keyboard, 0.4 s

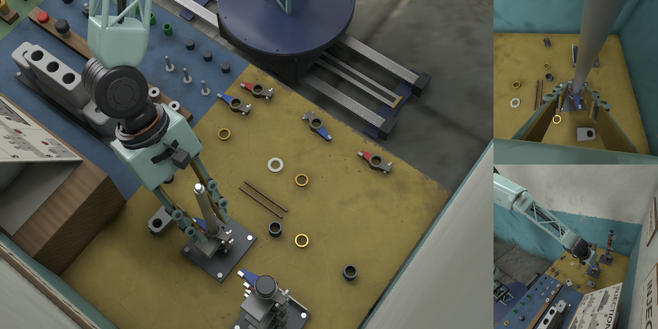R -137 1095 365, 34 86 -37, -74 0 -67, 44. Camera 1223, -5 91 40, 100 6 0

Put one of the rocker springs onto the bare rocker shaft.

> a2 r26 w53
